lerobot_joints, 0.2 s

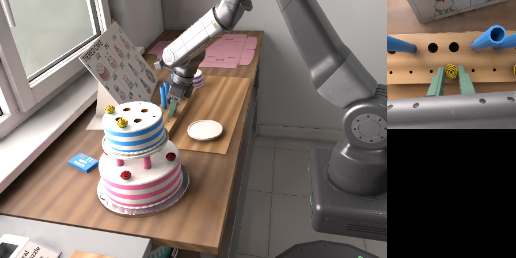R joints 18 48 80 12 34 -27, 623 -225 50, 34 1 -94, 1 -100 0, 23. Torso joints 404. Base. Camera 282 734 612, 23 -81 -53, -97 -24 -6
{"j1.pos": 18.1, "j2.pos": 47.8, "j3.pos": 79.8, "j4.pos": 11.6, "j5.pos": 34.0, "j6.pos": -27.3, "grip.pos": 21, "t1.pos": 404.4, "forward.pos": 0.0, "left.pos": 0.0, "turn_left.pos": 0.0}

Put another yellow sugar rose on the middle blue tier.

{"j1.pos": 18.0, "j2.pos": 44.9, "j3.pos": 79.3, "j4.pos": 10.7, "j5.pos": 37.3, "j6.pos": -26.1, "grip.pos": 19, "t1.pos": 404.5, "forward.pos": 0.0, "left.pos": 0.0, "turn_left.pos": 0.0}
